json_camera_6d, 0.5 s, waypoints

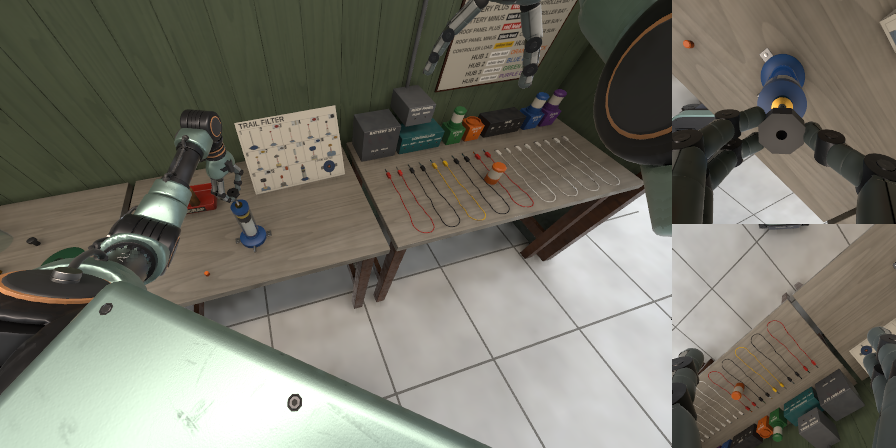R 228 -250 419, 0 59 81, -93 -30 22, 126, tips 0 -75 146, 12 74 147, -12 74 147. L -324 -101 815, 0 58 81, 41 -74 53, 27, tips 0 22 144, 12 -22 146, -12 -22 146. Base. Camera 865, 0 -58 -81
{"right": {"position": [0.228, -0.250, 0.419], "rotation": [-0.366, 0.754, -0.545, -0.930, -0.296, 0.215], "gripper": 0.126, "thumb": [0.000, -0.075, 0.146], "index": [0.012, 0.074, 0.147], "middle": [-0.012, 0.074, 0.147]}, "left": {"position": [-0.324, -0.101, 0.815], "rotation": [-0.911, -0.338, 0.238, 0.413, -0.740, 0.530], "gripper": 0.027, "thumb": [0.000, 0.022, 0.144], "index": [0.012, -0.022, 0.146], "middle": [-0.012, -0.022, 0.146]}, "base": [0.000, 0.000, 0.000]}

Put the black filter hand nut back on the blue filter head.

{"right": {"position": [0.228, -0.250, 0.419], "rotation": [-0.366, 0.754, -0.545, -0.930, -0.297, 0.215], "gripper": 0.126, "thumb": [0.000, -0.075, 0.146], "index": [0.012, 0.074, 0.147], "middle": [-0.012, 0.074, 0.147]}, "left": {"position": [-0.324, -0.096, 0.822], "rotation": [-0.914, -0.332, 0.234, 0.406, -0.743, 0.532], "gripper": 0.012, "thumb": [0.000, -0.002, 0.135], "index": [0.012, -0.005, 0.140], "middle": [-0.012, -0.002, 0.139]}, "base": [0.000, 0.000, 0.000]}
